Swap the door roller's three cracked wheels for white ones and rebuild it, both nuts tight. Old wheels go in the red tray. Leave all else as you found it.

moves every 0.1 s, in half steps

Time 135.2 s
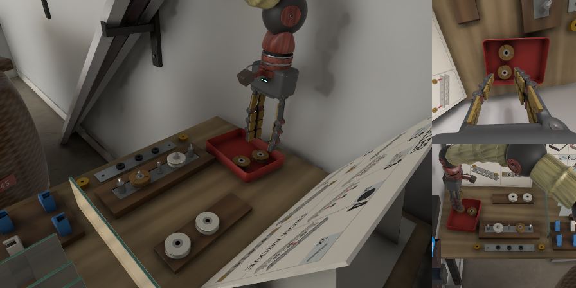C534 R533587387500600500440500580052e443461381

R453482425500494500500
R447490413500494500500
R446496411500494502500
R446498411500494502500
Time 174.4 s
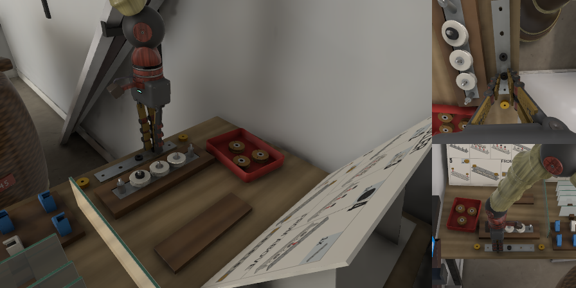C534 R466598393500600500430500571017e414438385

R498440500
R501434496
R522444479
R544464455
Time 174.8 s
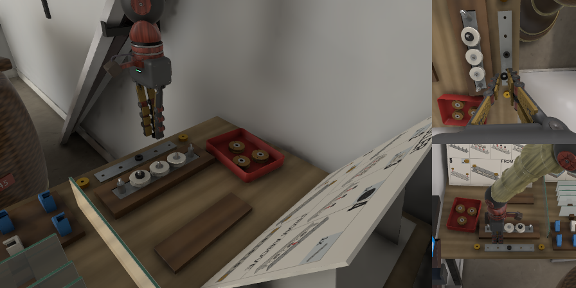C534 R469586390501600500430500571017e408431383

R562484439
R568496434
R550508446
R529514466
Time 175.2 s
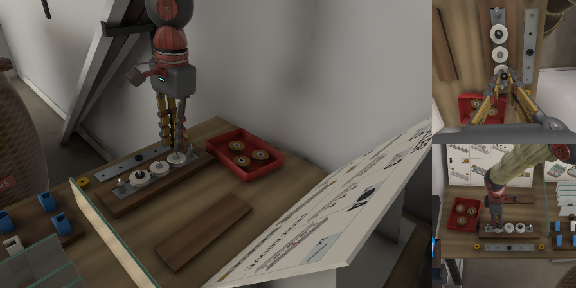C534 R482586378499600501430499571017e415435377

R510510486
hold
hold
hold
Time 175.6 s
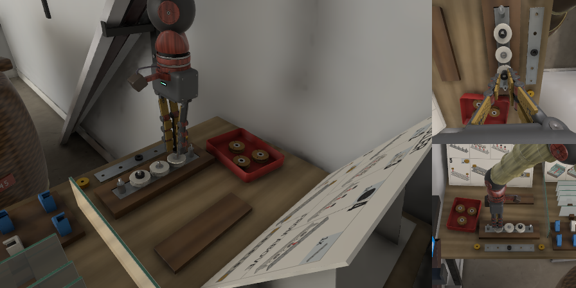C534 R482587377500600500430500571017e416436376

hold
hold
R498502500
R496508501
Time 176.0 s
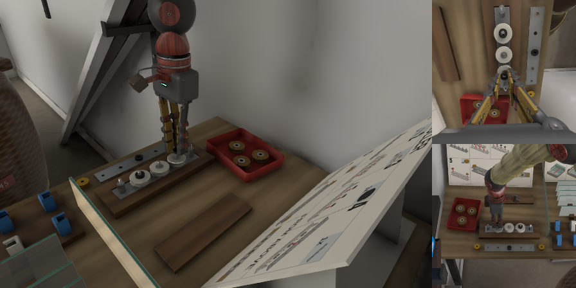C534 R483588377500600500430500571017e417436376

R496512501
R498510500
hold
hold
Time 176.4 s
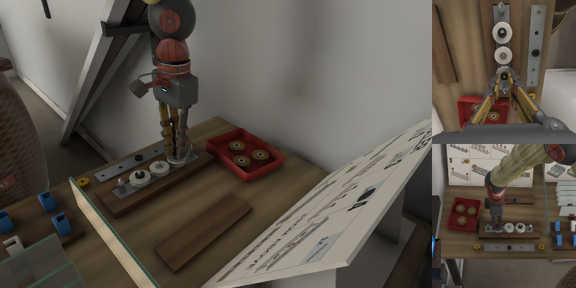C534 R482590377500600500430500571017e418438376

hold
R498502500
R498508500
R498508500
hold
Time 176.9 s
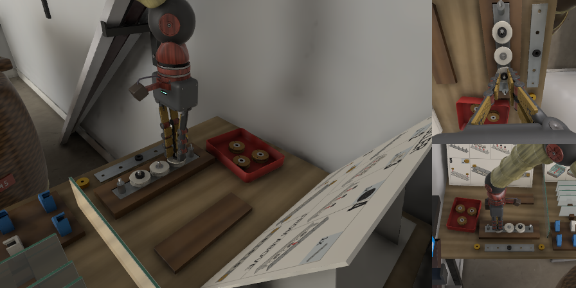C534 R482592377500600500430500571017e419439376

hold
R498498500500500500510
hold
hold
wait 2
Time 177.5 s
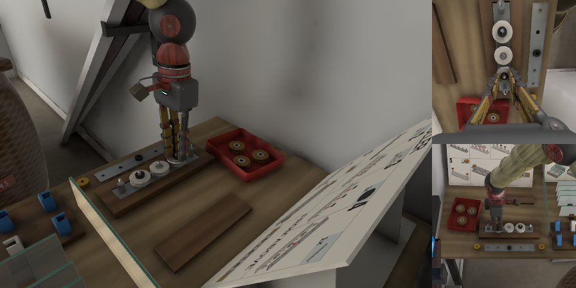C534 R482592377500600500430500571027e419439376

hold
hold
hold
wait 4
R496470499
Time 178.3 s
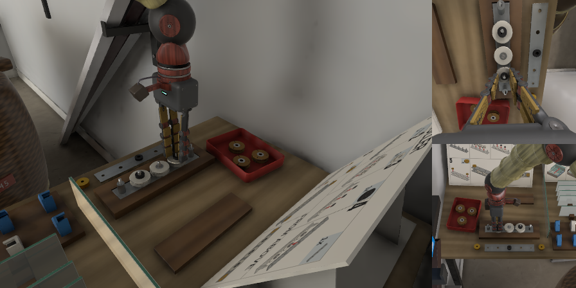C534 R482592377500600500430500571028e419439376

R492448500500500500503
R470450505
R439474514
R421488522
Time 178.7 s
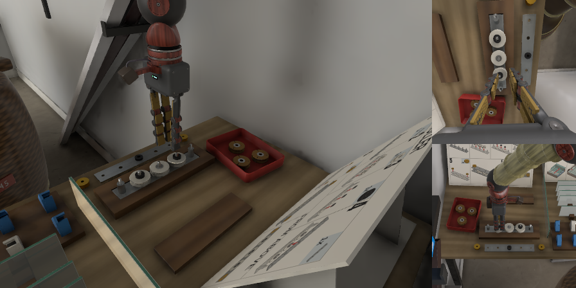C534 R476584379500600500430500571028e411432377

R414496524
R417514521
R428532517
R454540509
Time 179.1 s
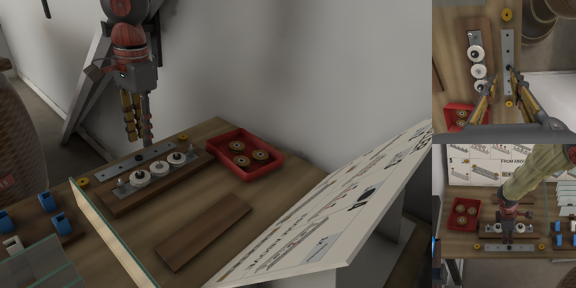C534 R459587383500600500430501571031e404429379

R479536503
R494520501
hold
hold
